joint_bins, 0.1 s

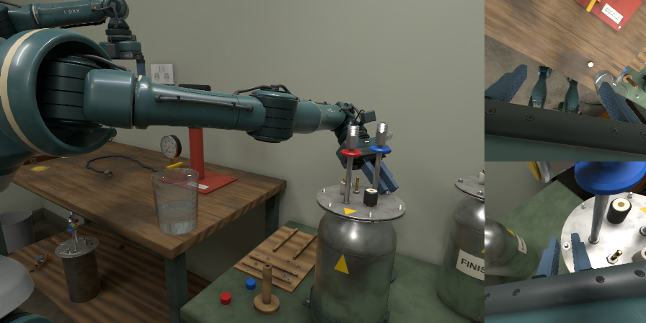R joints 75 57 -80 40 39 -108 -66, 389 -699 981, -58 -55 -61, -69 72 1, 18. L joints 118 12 -97 72 -63 98 -120, 484 27 1175, 0 0 -100, 0 -100 0, 110. Torso joints 414. Base. Camera -317 -609 1231, 91 31 -29, 32 -95 0

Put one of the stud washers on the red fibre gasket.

130 129 128 130 127 126 127 58 128 128 128 128 128 128 128 255 128 128 128 128
